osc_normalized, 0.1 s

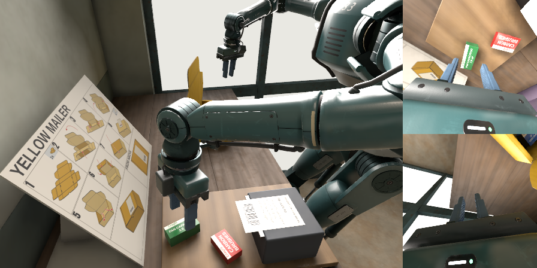R 441 -248 953, 9 -7 -99, 67 75 1, 24. L 437 470 901, 5 5 -100, -72 70 0, 51. Base. Camera 314 782 1296, 20 -82 -53, -97 -22 -3

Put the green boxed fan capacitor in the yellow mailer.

[0.000, 0.000, 0.000, 0.000, 0.000, 0.000, 0.56, 0.004, -0.011, -0.095, -0.001, 0.001, -0.014, 0.14, 0.000, 0.000, 0.000]
